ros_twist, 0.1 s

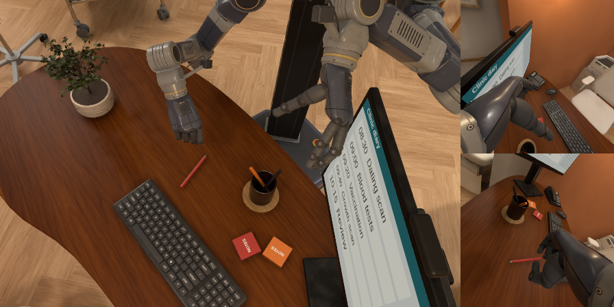R 403 -298 876, 2 4 -100, 82 57 4, 10, tips 17 28 105, 18 63 107, 6 43 73, -10 40 65, -21 39 59. L 565 -53 1189, 38 -57 -73, -79 -61 7, 96, tips 15 12 123, 21 -106 124, 4 -106 125, -13 -107 122, -28 -104 102. Camera 923 -120 1696, -51 -7 -86, -18 98 3

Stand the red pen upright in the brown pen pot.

right_twist: {linear: {x: 0.035, y: 0.039, z: -0.138}, angular: {x: -0.47, y: -0.44, z: 0.84}}
right_gripper: {position: 0.013}
right_thumb: {thumb_x: 0.000, thumb_y: 0.000, thumb_z: 0.000}
right_index: {index_x: 0.000, index_y: 0.000, index_z: 0.000}
right_middle: {middle_x: 0.000, middle_y: 0.000, middle_z: 0.000}
right_ring: {ring_x: 0.000, ring_y: 0.000, ring_z: 0.000}
right_little: {little_x: 0.000, little_y: 0.000, little_z: 0.000}
left_twist: {linear: {x: 0.000, y: 0.000, z: 0.000}, angular: {x: 0.00, y: 0.00, z: 0.00}}
left_gripper: {position: 0.096}
left_thumb: {thumb_x: 0.000, thumb_y: 0.000, thumb_z: 0.000}
left_index: {index_x: 0.000, index_y: 0.000, index_z: 0.000}
left_middle: {middle_x: 0.000, middle_y: 0.000, middle_z: 0.000}
left_ring: {ring_x: 0.000, ring_y: 0.000, ring_z: 0.000}
left_little: {little_x: 0.000, little_y: 0.000, little_z: 0.000}
